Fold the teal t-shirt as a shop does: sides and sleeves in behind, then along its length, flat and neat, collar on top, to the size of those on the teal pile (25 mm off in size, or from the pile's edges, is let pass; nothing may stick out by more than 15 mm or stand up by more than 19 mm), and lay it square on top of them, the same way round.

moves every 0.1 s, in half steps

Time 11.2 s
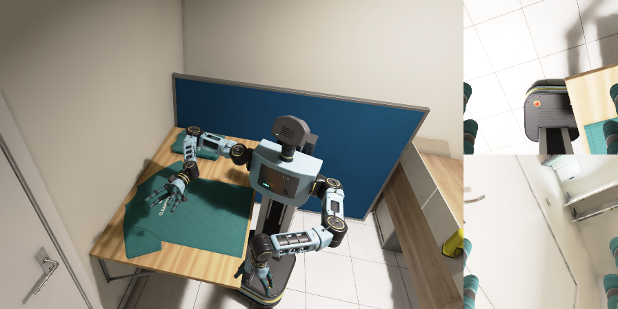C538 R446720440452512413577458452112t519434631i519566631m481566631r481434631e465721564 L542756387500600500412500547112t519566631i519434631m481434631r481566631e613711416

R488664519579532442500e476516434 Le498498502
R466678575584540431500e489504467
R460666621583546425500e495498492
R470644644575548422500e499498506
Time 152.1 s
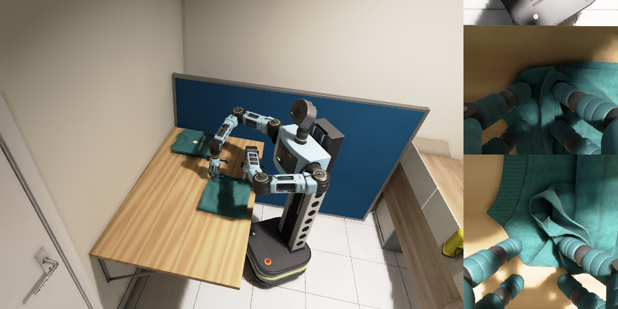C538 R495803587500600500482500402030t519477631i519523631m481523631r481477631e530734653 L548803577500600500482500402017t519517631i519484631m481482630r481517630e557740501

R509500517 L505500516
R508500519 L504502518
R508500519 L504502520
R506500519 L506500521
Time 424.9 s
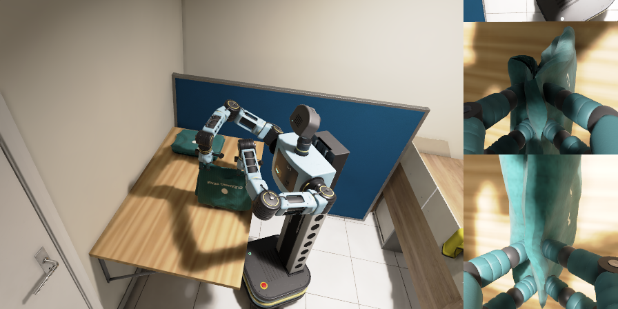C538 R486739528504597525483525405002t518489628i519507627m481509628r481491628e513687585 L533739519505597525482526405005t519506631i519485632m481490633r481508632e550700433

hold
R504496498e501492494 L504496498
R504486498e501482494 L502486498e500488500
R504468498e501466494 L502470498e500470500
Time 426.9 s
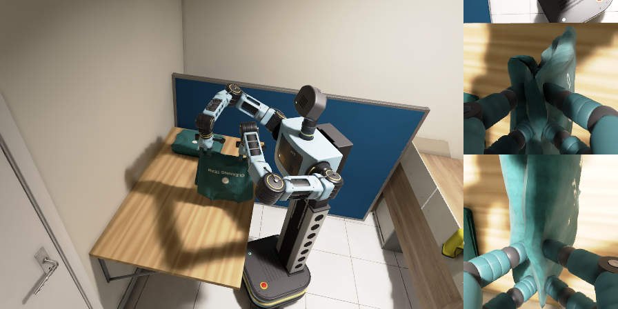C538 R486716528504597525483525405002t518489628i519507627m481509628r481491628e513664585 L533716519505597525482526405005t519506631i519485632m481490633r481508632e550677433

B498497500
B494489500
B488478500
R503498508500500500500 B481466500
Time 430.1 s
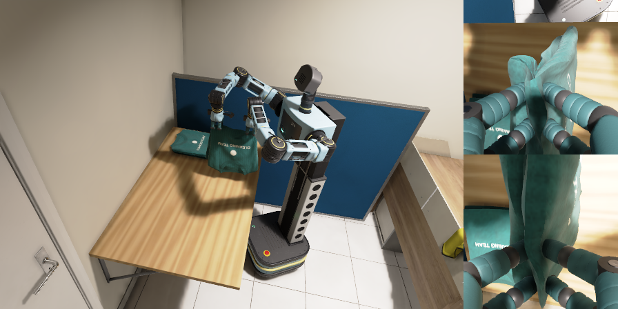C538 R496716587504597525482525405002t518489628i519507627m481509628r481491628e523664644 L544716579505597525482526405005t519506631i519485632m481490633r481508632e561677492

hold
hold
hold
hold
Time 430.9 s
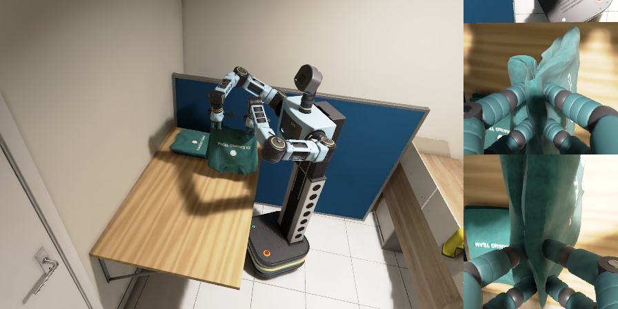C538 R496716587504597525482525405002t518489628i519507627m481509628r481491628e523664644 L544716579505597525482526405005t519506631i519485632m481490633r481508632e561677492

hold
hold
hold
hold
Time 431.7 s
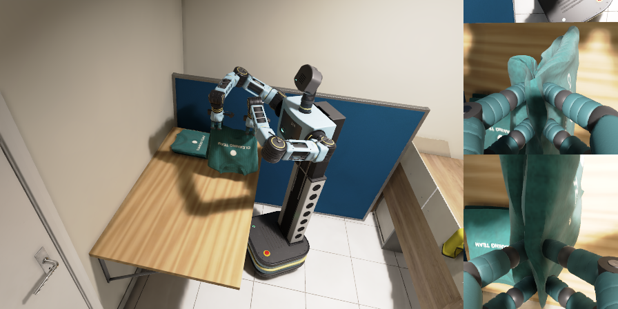C538 R496716587504597525482525405002t518489628i519507627m481509628r481491628e523664644 L544716579505597525482526405005t519506631i519485632m481490633r481508632e561677492

hold
hold
hold
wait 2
R505498506502500500500 L505500506
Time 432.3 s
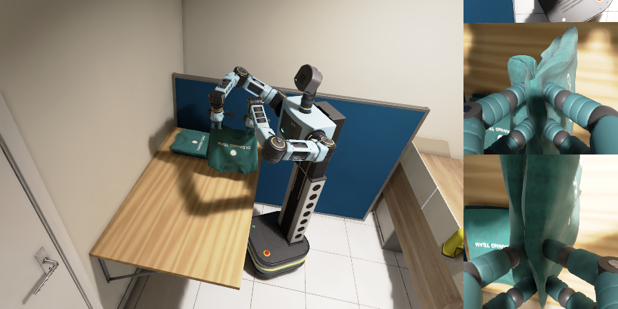C538 R496716587504597525482525405002t518489628i519507627m481509628r481491628e523664644 L544716579505597525482526405005t519506631i519485632m481490633r481508632e561677492

R507498517 L507500517502498500500
R508498527504500498500 L508500527
R509498535504500498500 L509498535504498500500
R511498541504500498500 L511498541504500498500
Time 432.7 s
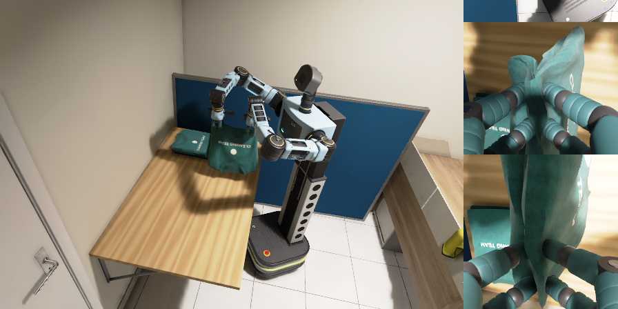C538 R497716592505596527483527405002t518489628i519507627m481509628r481491628e524664647 L545716583505596527483527405005t519506631i519485632m481490633r481508632e560677495

R510498545504500498500 L510498545506500499500
R512498547506500499500i500468476 L512498547506500499500
R512498547506500499500 L512498549506500501500
R512498547506500501500e517494532 L512498549506500501500
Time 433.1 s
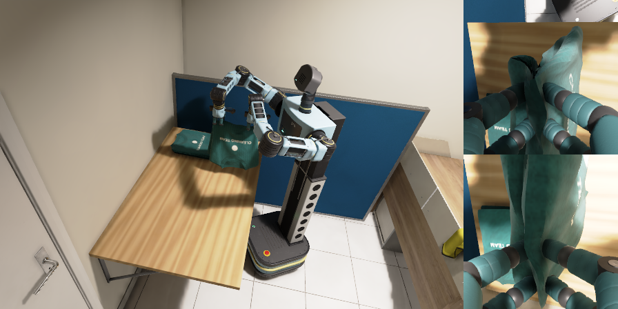C538 R499716600506595529483530406002t518489628i519507627m481509628r481490628e526665653 L546716592505595529483530406005t519506631i519485632m481490633r481508632e558677501

R512498547506500501500e522486530 L512500547506500501500
R512498545506500499500e520488526 L512500543506500499500
R511498539506500499500 L511498539
R509498533 L509498533504500498500
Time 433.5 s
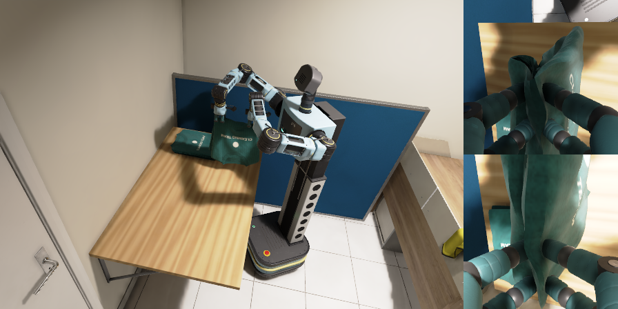C538 R500716608506595532483533407002t518489628i519507627m481509628r481490628e530664659 L547716600506595532483532407005t519506631i519485632m481490633r481508632e557677507

R508498527504500500500 L508498527504498500500
L507500517
R505498506
R504498500 L504498500502500500500
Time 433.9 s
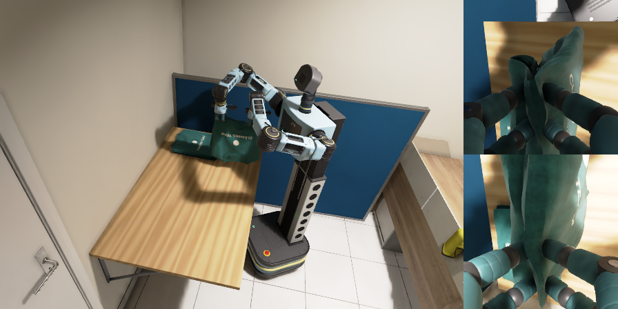C538 R501716611506594533483534407002t518489628i519507627m481509628r481490628e531665662 L548716603506594533484534407005t519506631i519485632m481490633r481508632e557677510

hold
hold
hold
R504502498 L504502498
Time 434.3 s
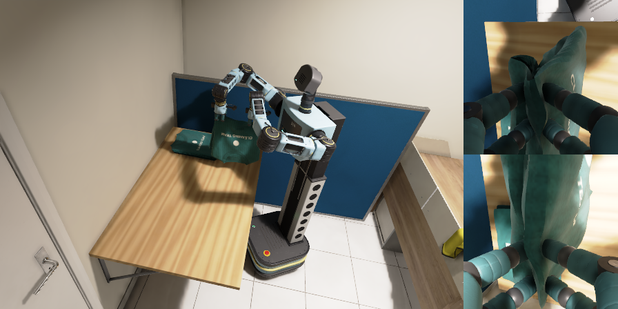C538 R501716611506594533483534407002t518489628i519507627m481509628r481490628e531665662 L548716603506594534483534407005t519506631i519485632m481490633r481508632e557677510

R504512498e498512498 L504514498e500516502
R502530498e498530498 L504530498e500534502
R502548498e498546498 L502548498e500550502
R502560498e498556498 L502560498e500558500
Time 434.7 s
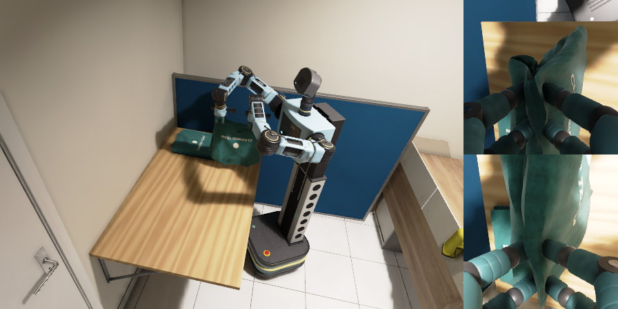C538 R501722611506594533483534407002t518489628i519507627m481509628r481490628e531669662 L548722603506594534483534407005t519506631i519485632m481490633r481508632e557681510

R502560498e498558498 L502562498e500560500
R504556498e498558498 L504558498e500558500
R504544498e500554498 L504544498e500554502
R504526498e500536498 L504526498e500536502
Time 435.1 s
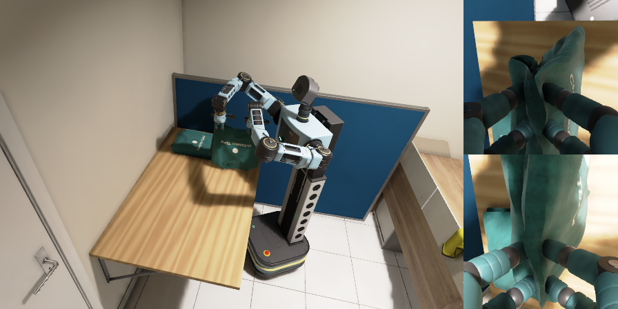C538 R501732611506594533483534407002t518489628i519507627m481509628r481490628e531679662 L548732603506594534483534407005t519506631i519485632m481490633r481508632e557691510

hold
hold
hold
hold
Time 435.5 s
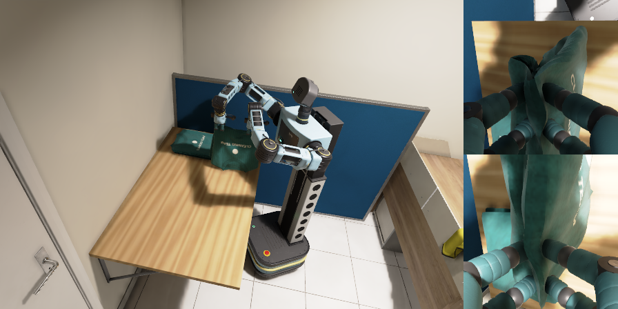C538 R501732611506594533483534407002t518489628i519507627m481509628r481490628e531681662 L548732603506594534483534407005t519506631i519485632m481490633r481508632e557693510

R501506494 L501508492
R499514488502500498500 L499514486
R500520480 L500522478
R500522476 L498524476
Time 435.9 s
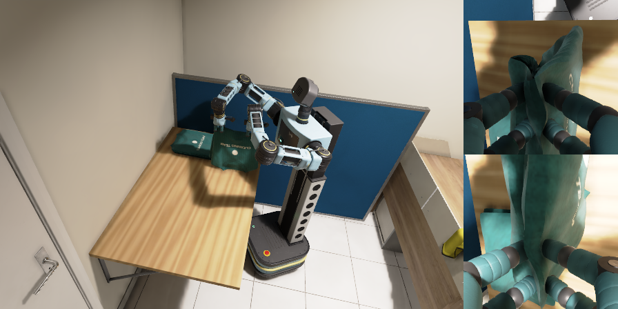C538 R500735609507594534483535408002t518489628i519507627m481509628r481490628e530681660 L547735601506594534483534408005t519506631i519485632m481490633r481508632e557694508

R498522472 L498522472
R499520470 L499520470
R497518466r500535474 L497518466
R495516461 L495518461498500500500
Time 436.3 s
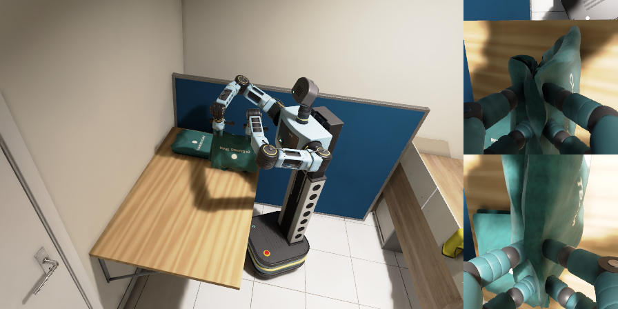C538 R499739604507594534483535408002t518489628i519507627m481509628r481490628e527681655 L546739596506594534483534408005t519506631i519485632m481490633r481508632e557697503

R494514455498500502500 L494516455
R494514451 L494514451
R494512449 L494514447498500500500
R495514445498500500500 L495514445
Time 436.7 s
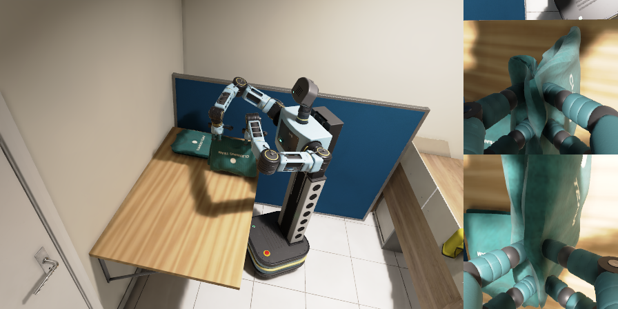C538 R498741596506594534483534408002t518489628i519507627m481509628r481490628e524682649 L545741587506594533483533407005t519506631i519485632m481490633r481508632e558698496

R495516445496500500500 L495516445
R493520445e486502451 L492520447498500502500
R492524447496500502500 L492524447496500502500
R492526447 L492528447
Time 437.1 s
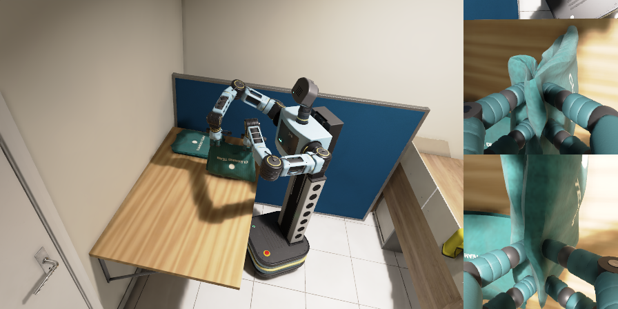C538 R496745587507595532483533407002t518489628i519507627m481509628r481490628e522682640 L543745578505595532483532407005t519506631i519485632m481490633r481508632e561700489

R494530447496500502500 L495530445496500500500
R495532445496500502500 L493532445496500500500
R494536447496500502500 L492536447494500499500
R492536447494500501500 L492538447494500501500
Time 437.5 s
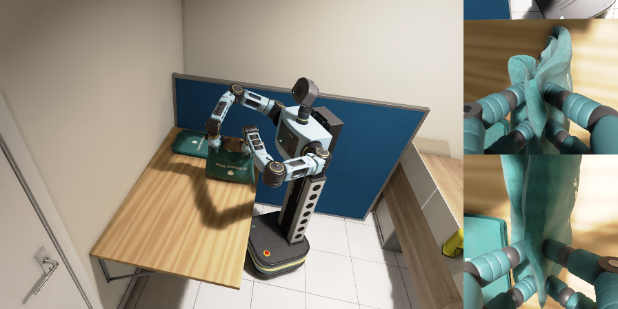C538 R495751578506595530483531406002t518489628i519507627m481509628r481490628e519685632 L542751569505595529483530406005t519506631i519485632m481490633r481508632e564703482

R492538449 L494538449
R492540449494498501500m500465474 L494540449494500501500
R494540451494498503500 L494540451
R494542451494500503500e498518456 L494542451494500501500
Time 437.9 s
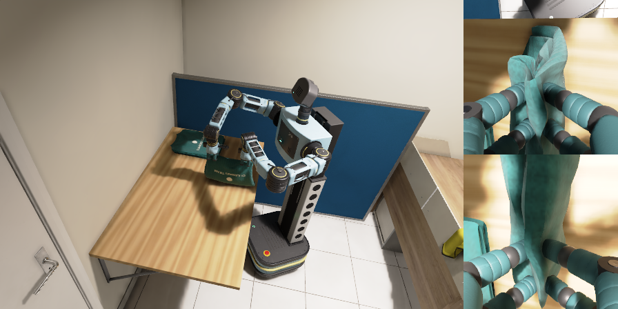C538 R493758569506596527483528405002t518489628i519507627m481509628r481490628e518689625 L540758560505596527483527405005t519506631i519485632m481490633r481508632e567706476

R494542453494500503500e498522456 L494544453494500501500
R494544455494500501500e498526456 L494546453492500501500
R496546457494500501500 L494546455492500501500
R494546457492500501500 L494546457492500501500
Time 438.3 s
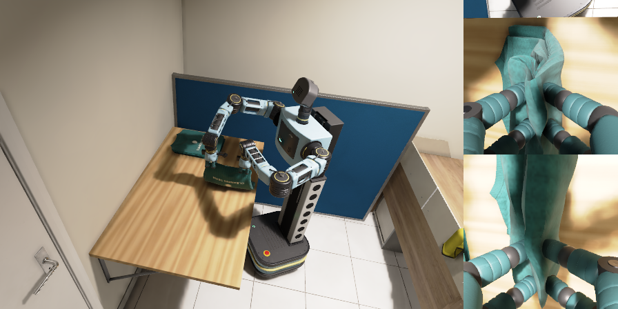C538 R491766561505597524483525405002t518489628i519507627m481509628r481491628e518693617 L539766552504597523482523404005t519506631i519485632m481490633r481508632e571708472

R495546459492500503500 L495546459494500501500
R495546459492500503500 L495546459492500501500
R495546461492500503500 L495546459492500501500
R495546461492500501500 L495546461492500501500
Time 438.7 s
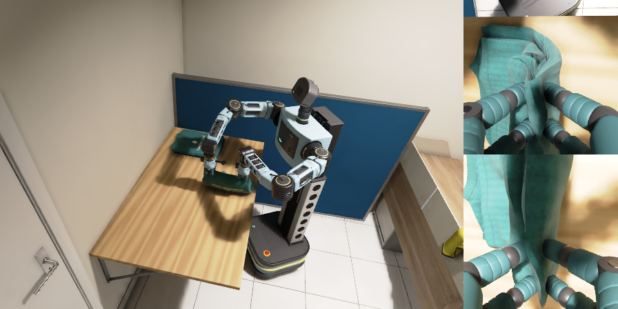C538 R490774554504598520482520404002t518489628i519507627m481509628r481491628e518699611 L537774545504598519482519404005t519506631i519485632m481490632r481508632e573711469

R495544463492500501500 L495544463492500501500
R495544465492500501500 L495544465492500503500
R495542467492500503500 L495542467492500503500
R497540470492498503500 L497542468492500503500
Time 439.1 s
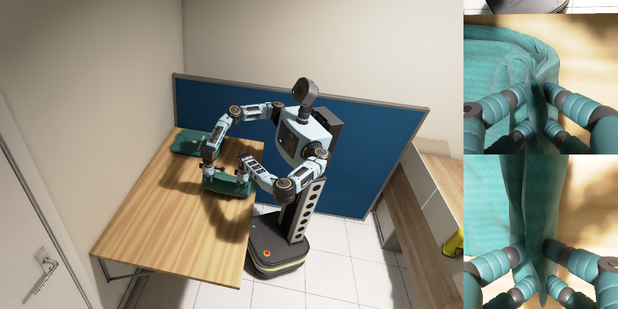C538 R489782547504599515482516403002t518489628i519507627m481510629r481491628e519705606 L536782539502599515482515403005t519507631i519485632m481490632r481508632e575714467

R498538472490498503500 L497540470490500501500
R498538472490500503500 L496538472490500501500
R496536474490500503500 L496536474490500501500
R496536476492500501500i500467476 L498536476492498501500
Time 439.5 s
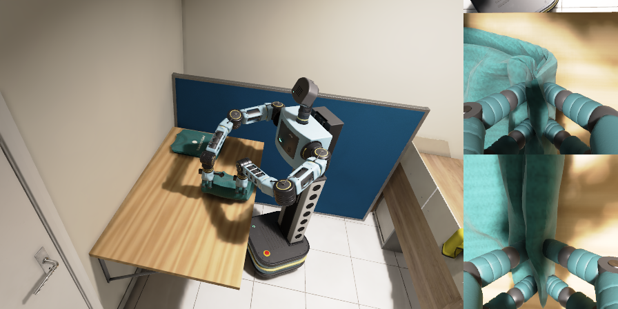C538 R488789542502599510482510402002t518490628i519508627m481510629r481491628e520710602 L535789534502600510482510402005t519507631i519485632m481490632r481508632e576716467

R496532478492500501500e512524475 L498534476492498503500
R500530478492500501500e512520477 L498532478492500503500
R498528480492500503500 L498528478492500501500
R500526480492500503500 L498526480492500501500
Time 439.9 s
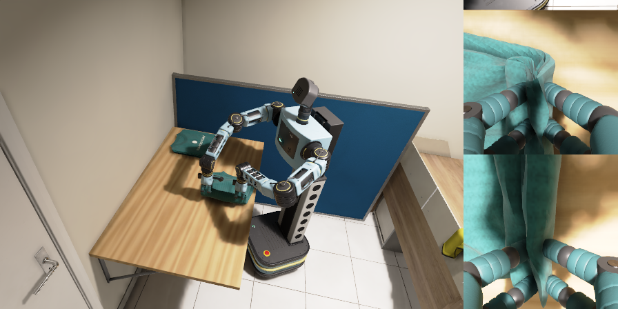C538 R487795538502600506482506402002t518489628i519507628m481510629r481491628e522713598 L535795529501600506482506402005t519507631i519486632m481490632r481508632e577717467

R497524484492500503500 L498524482492500501500
R499520484492500501500i500467475 L499522484492500501500
R499518486494500501500 L499518486492500501500
R499516490494500501500t500523486 L499516488492500501500
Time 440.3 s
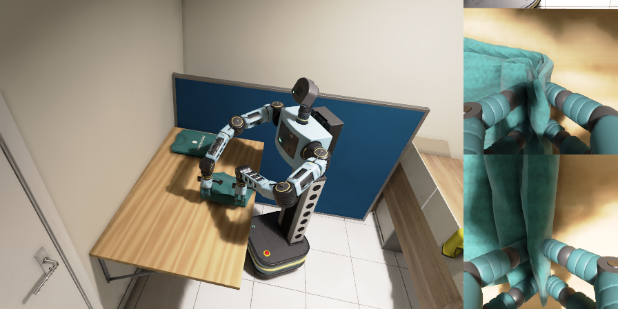C538 R487798535501600502482502402002t518489628i519507628m481510629r481491628e524717596 L534798526500600502482502402005t519507631i519486631m481490632r481508632e577719467

R501510494 L499510492494500501500
hold
R502500500
Rm500464473
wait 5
R502500504
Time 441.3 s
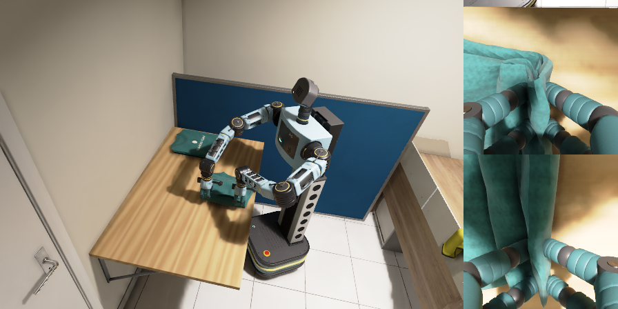C538 R487799534500600500482501402002t518490628i519507628m481510629r481491628e524718596 L534799526500600500482500402005t519507632i519486631m481490632r481508632e576719467

hold
hold
R502498502
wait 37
R502498500t500523487r500534475 Li500544467r500457463
Rt500515492i500477485m500473483r500525484 Lt500479486i500534478m500532476r500467475
R502498498t500495501i500501499m500498498r500500499 L502500498t500503497i500508495m500505494r500496494
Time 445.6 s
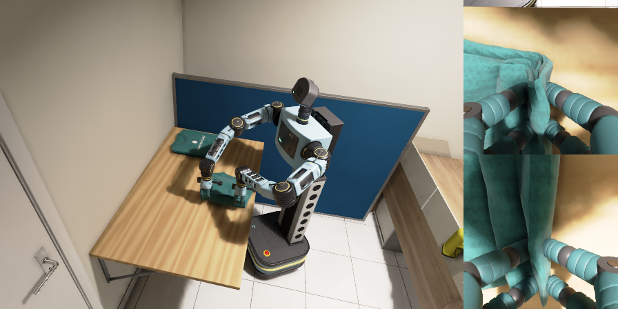C538 R487799534500600500482501402002t518489628i519508628m481510629r481491628e524718596 L534799526500600500482500402006t519508632i519486631m481490632r481508632e576719467

Rt500479503i500523503m500520502r500478503 Lt500523500i500484500m500480499r500521499
R500498498t500476503i500527503m500525502r500474503 L500500498t500525500i500478501m500475500r500527500
Rt500480502i500525503m500525502r500475502 L500498498t500524499i500475500m500474500r500528499
R502498500t500492500i500512500m500512500r500488500 Lt500510499i500487500m500487500r500513499
